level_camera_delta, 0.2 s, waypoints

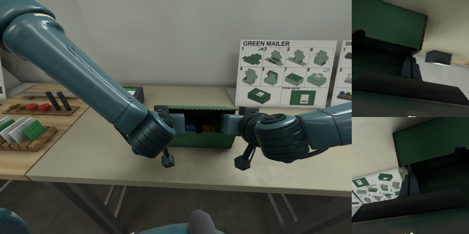R 176 275 333, 4 53 85, -100 -2 6, 2. L -32 276 341, 3 53 85, -100 2 3, 2. Base. Head 9 38. Camera 382, 0 62 78, 100 0 0

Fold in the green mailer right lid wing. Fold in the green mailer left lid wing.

R503484507481501500498 L497482507482499501499
